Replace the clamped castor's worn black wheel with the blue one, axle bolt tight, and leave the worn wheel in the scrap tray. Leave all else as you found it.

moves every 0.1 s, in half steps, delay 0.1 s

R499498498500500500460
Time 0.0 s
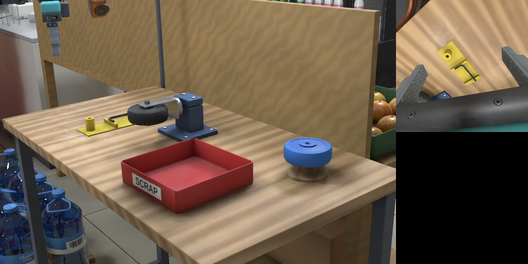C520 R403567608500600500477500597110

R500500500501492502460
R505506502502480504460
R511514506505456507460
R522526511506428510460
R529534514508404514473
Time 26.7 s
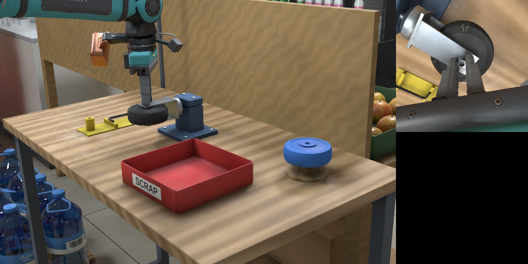C520 R465594568500600500500500400012

R499496498500394500500
R499496498500432500500
hold
hold
hold
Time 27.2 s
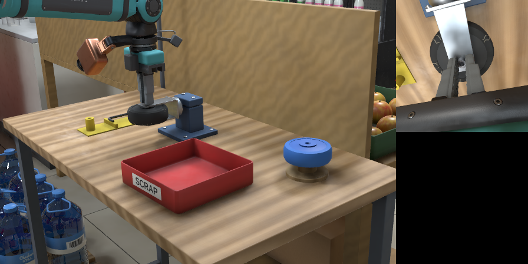C520 R465594568500600500561500421012

hold
hold
R499496498500500500510
R499496498500500500509
R499496498500504500500
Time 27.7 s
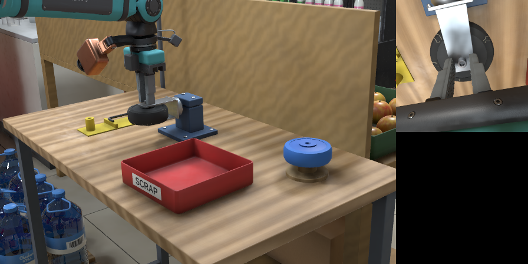C520 R465594568500600500563500422021

R499498498500528500500
R498498496500560500500
R497498497500600500500
R497498497499628498500
R497498499499646498500
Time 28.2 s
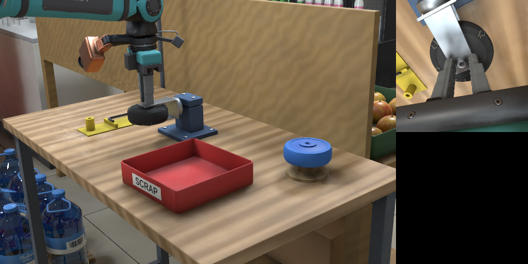C520 R465594568500600500535500406021

R499498498500654500500
R499498498502656499500
R499498498502658499500
R499498498502658499500
R499498498502658499500
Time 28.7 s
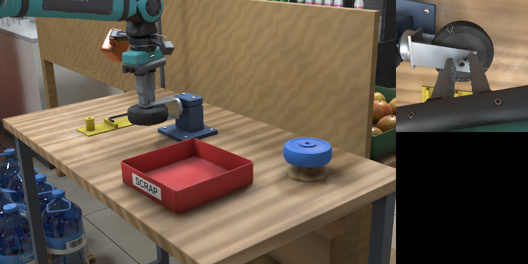C520 R465594568500600500439499421021

R499498498500658500500
R497498497499656498500
R497498497499656498500
R497498497499658498500
R499498498501658497500
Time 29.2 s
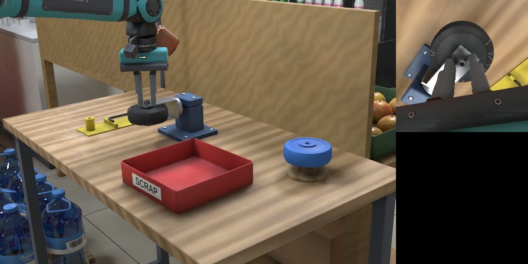C520 R465594568500600500401500512021

R499498498501658497500
R499498498499658498500
R499496498500658500500
R499498498500658500500
R499498498500658500500
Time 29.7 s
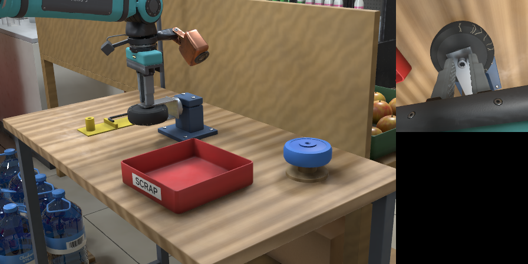C520 R465594568500600500460500592021

R497498499499658498500
R497498499499658498500
R497498499500656500500
R499498498500656500500
R499498498500656500500
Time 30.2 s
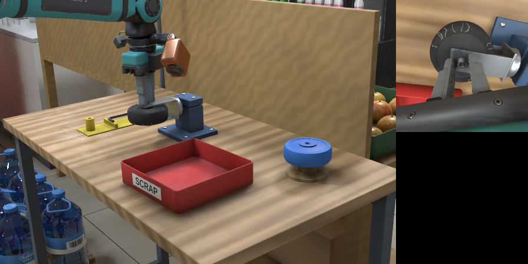C520 R465594568500600500559500581021

R499498498500658500500
R499498498500658500500
R498498496500656500500
R498498496500642500500
R497498499501620502500
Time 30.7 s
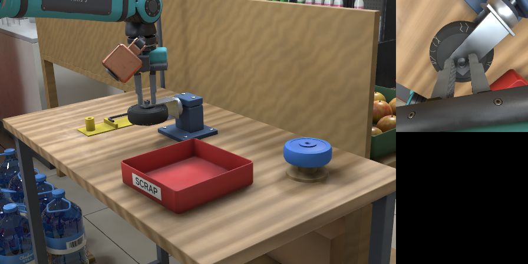C520 R465594568501600500600499491021

R497498499501582502500
hold
hold
R499496498500506500479
hold
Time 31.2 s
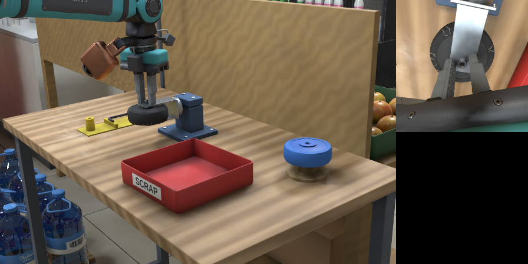C520 R465594568500600500586500449021

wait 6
R498496496
hold
hold
R498496496500470500500
R498496496500438500500
R498496496500398500500
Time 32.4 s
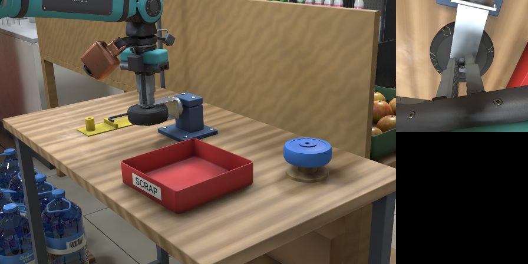C520 R465594568500600500589500454011

R498496496500372500500
R498496496500354500500
R498496496500346500500
R498494496500344500500
R498494496500342500500
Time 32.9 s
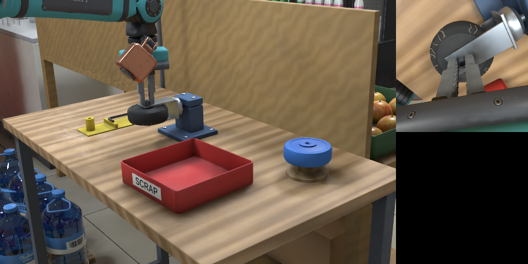C520 R465594568500600500593500537011

R499494498500342500500
R499494498500342500500
R499494498500342500500
R499494498502342499500
R498494496502342499500
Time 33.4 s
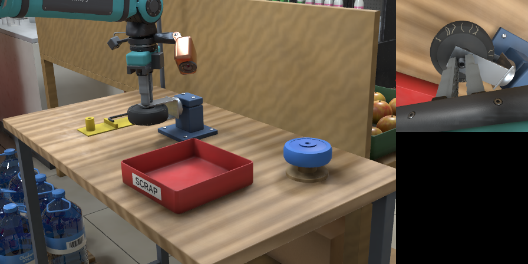C520 R465594568500600499516501599011

R498494496502342499500
R498494496502342499500
R498494496500342500500
R498494496500342500500
R499494498501342502500
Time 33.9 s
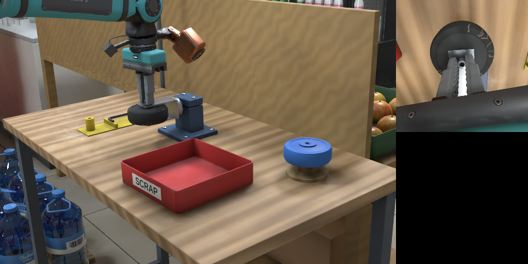C520 R465594568500600500423501564011

R499494498501342502500
R499494498501344502500
R498494496501344502500
R498494496501342502500
R498494496501342502500
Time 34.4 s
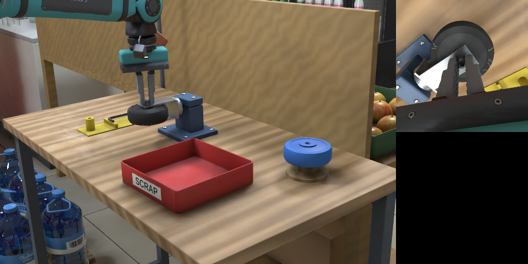C520 R465594568500600500406500466011

R498492496500342500500
R498492496498342501500
R498492496498342501500
R498492496498342501500
R498492496498346501500
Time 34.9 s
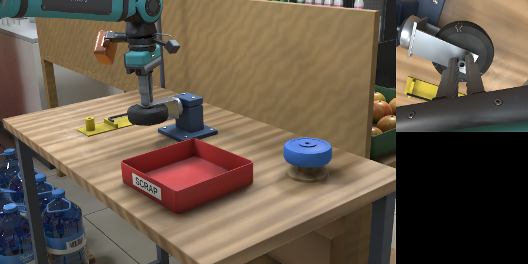C520 R465594568500600500482500402011

R498492496498360501500
R498492496498380501500
R498492496498418501500
hold
R498492496500480500500
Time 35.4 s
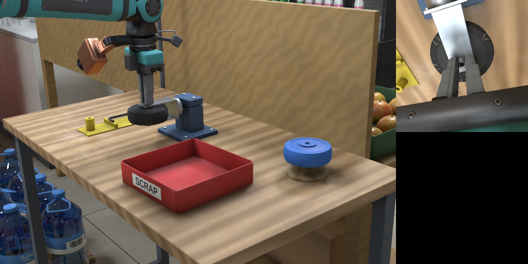C520 R465594568500600500559500419011

hold
hold
hold
R498492496500500500510
hold
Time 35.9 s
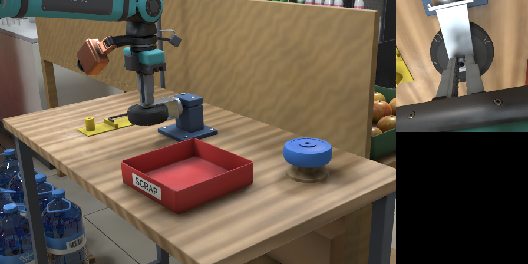C520 R465594568500600500563500423011

hold
hold
R500500500500506500500
R499498498499530498500
R499498498499562498500
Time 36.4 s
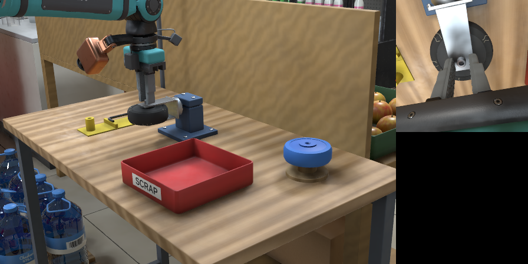C520 R465593568500600500562500422021

R497498499500600500500
R497498499500628500500
R497498499500646500500
R499498498500654500500
R498498496500656500500
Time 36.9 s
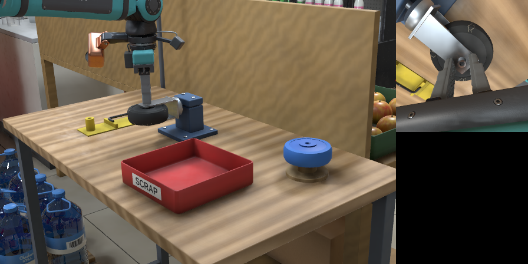C520 R465593568500600499497499400021

R498498496502658499500
R498498496502658499500
R499498498501658497500
R499498498502658499500
R497498499500658500500
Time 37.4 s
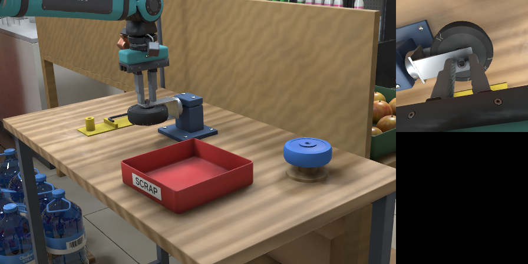C520 R465593568500600500412500452021

R497498499500658500500
R497498499499656498500
R499498498499656498500
R499498498499658498500
R498498496499658498500
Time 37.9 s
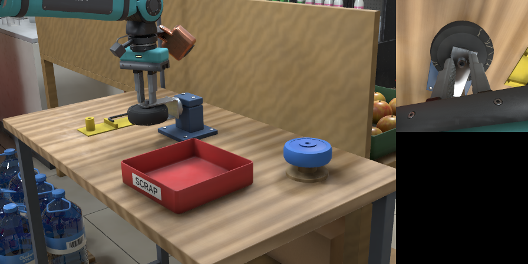C520 R465593568500600500414500551021

R499498498499658498500
R499498498499658498500
R497498499499658498500
R497498499500658500500
R497498499500658500500
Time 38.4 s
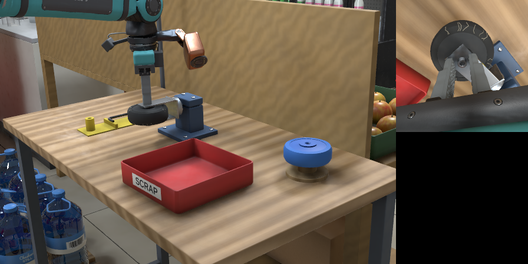C520 R465594568500600500500500600021

R499498498500658500500
R499498498500658500500
R499498498500656500500
R498498496500656500500
R498498496500656500500
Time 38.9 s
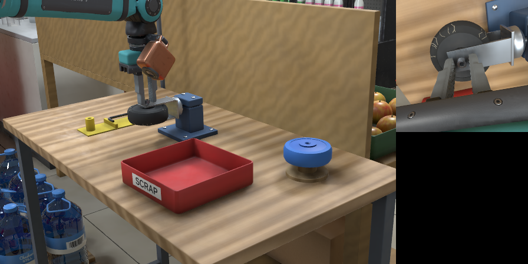C520 R465594568500600500586500551021

R498498496500656500500
R499498498500642500500
R499498498500620500500
R497498499500582500500
hold
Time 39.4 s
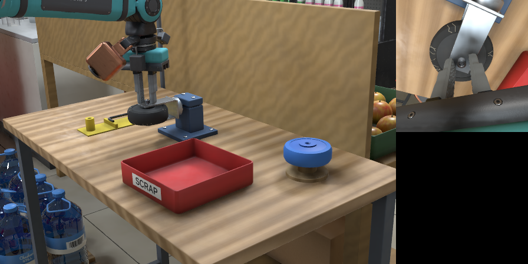C520 R465594568501600500592499461021

hold
R499496498501506502479
hold
hold
R499498498500500500500
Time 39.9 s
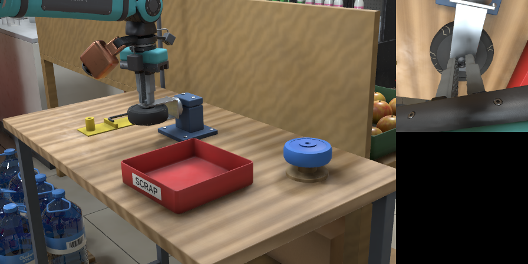C520 R465594568500600500586500448012

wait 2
R499498498500470500500
R499496498500438500500
R499496498500398500500
R499496498500372500500
R499496498500354500500
R499496498500348500500
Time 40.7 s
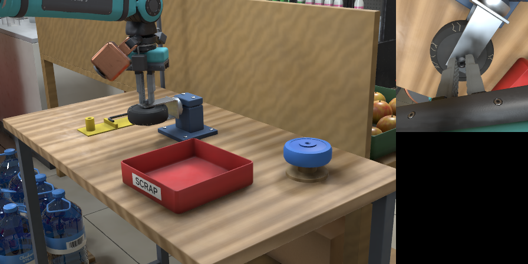C520 R465594568500600500599500488012

R499496498500344500500
R499496498500344500500
R499496498500342500500
R497496499500342500500
R497496499502342499500
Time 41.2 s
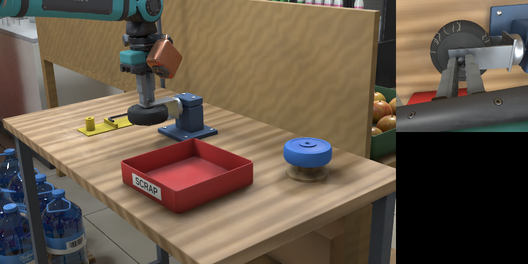C520 R465594568500600499563501578012

R497496499502342499500
R497496497502342499500
R497496497500342500500
R498496496501342502500
R498496496501342502500
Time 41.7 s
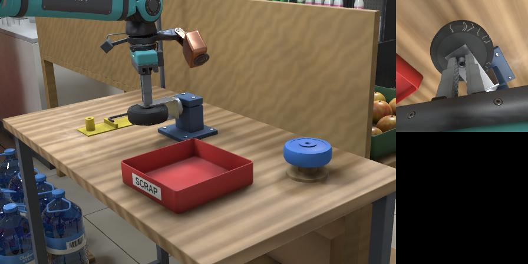C520 R465594568500600500465500594012

R498496496501342502500
R498494496500342500500
R498494496501342502500
R498494496501344502500
R498494496501344502500
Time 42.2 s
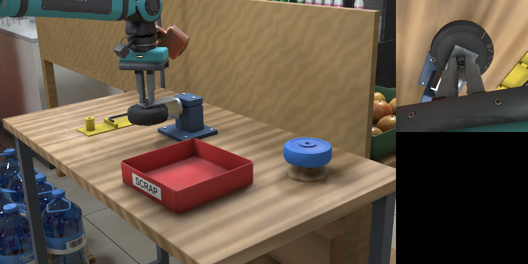C520 R465594569500600500401500517012

R498494496500342500500
R498494496500342500500
R498494496498342501500
R498494496498342501500
R498494496498342501500
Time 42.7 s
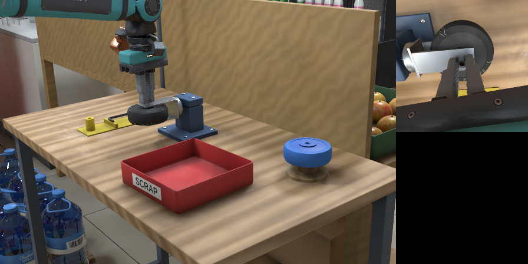C520 R465593568500600500435500424012

R498494496498342501500
R498494496498346501500
R498494496498360501500
R499494498498380501500
R499494498500418500500
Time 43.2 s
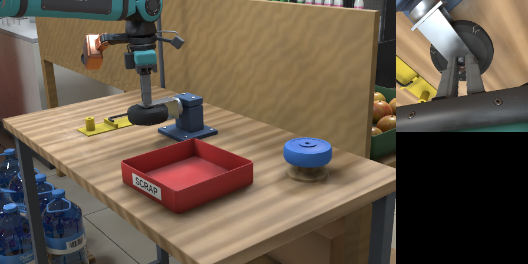C520 R465593568500600500531500405012

hold
R499494498500480500500
hold
hold
hold
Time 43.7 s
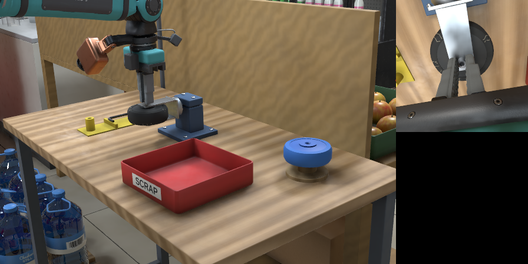C520 R465593568500600500563500422012

R499494498499500498510
R499494498499500498509
hold
hold
R499498498500506500500
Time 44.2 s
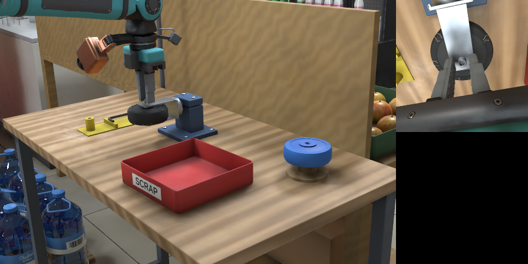C520 R465593568500600499563499422021

R499498498500530500500
R499498498500562500500
R498498496502600499500
R498498496502628499500
R498498496502644499500
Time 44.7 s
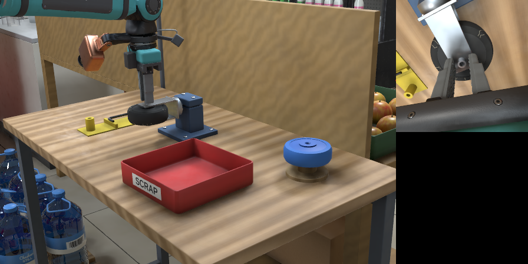C520 R465593568500600499535499406021

R499498498500652500500
R497498499500656500500
R497498499500658500500
R497498499502658499500
R499498498502658499500
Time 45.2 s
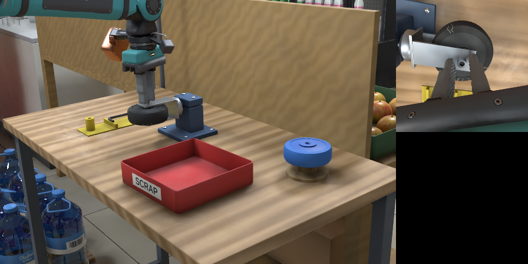C520 R465593568500600499439499420021

R499498498501658497500
R498498496501658497500
R498498496499658498500
R497496497502658499500
R499498498500658500500
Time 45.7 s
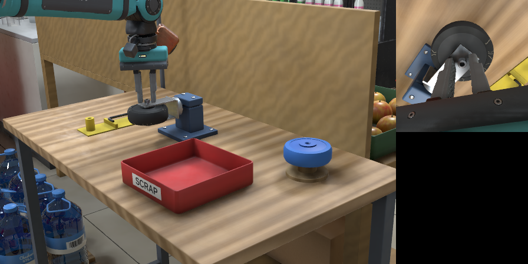C520 R465593568500600500401500512021

R499498498500658500500
R499498498499658498500
R499498498499656498500
R497498499499656498500
R497498499499656498500
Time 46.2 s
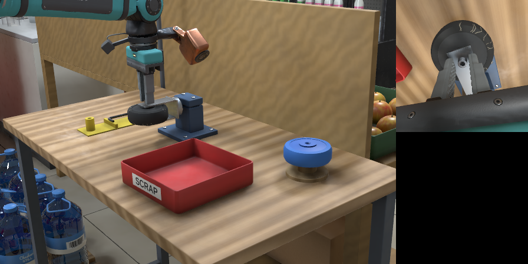C520 R465593568500600500460500592021

R497498499500658500500
R499498498500658500500
R499498498500658500500
R499498498500658500500
R499498498500658500500
